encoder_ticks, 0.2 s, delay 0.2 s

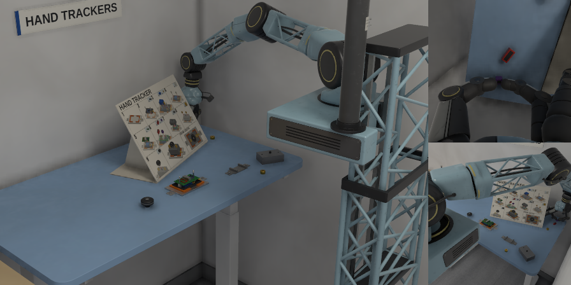R joints 29 83 28 46 -28 56 -111, 919 -265 863, 4 9 -100, -21 97 8, 6, tips 0 -17 159, 30 125 157, 0 12 161, -30 124 157. Torso joints 693. Base. Camera -758 1565 1791, 60 -71 -38, -77 -64 0
2381,2989,2368,2572,1734,2682,783,6,0,-17,159,30,125,157,0,12,161,-30,124,157,693,0,0,2048

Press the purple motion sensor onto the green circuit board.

2381,2986,2369,2574,1734,2683,784,0,0,-4,149,30,114,165,0,-11,144,-30,115,164,693,0,0,2048
